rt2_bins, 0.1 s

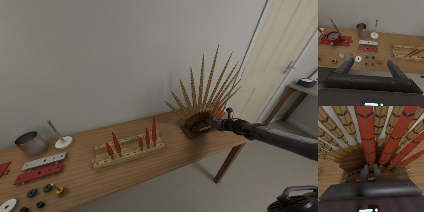R 578 -560 92, 86 9 -50, 0 -99 -17, 15. L 387 417 327, 71 0 -71, 0 -100 0, 100. Base. Head -20 35. Camera 135 -31 645, 77 -28 -58, -34 -94 0

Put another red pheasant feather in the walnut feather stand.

0 128 128 128 128 128 128 195 128 128 128 128 128 128 22 128 128 128 128 128
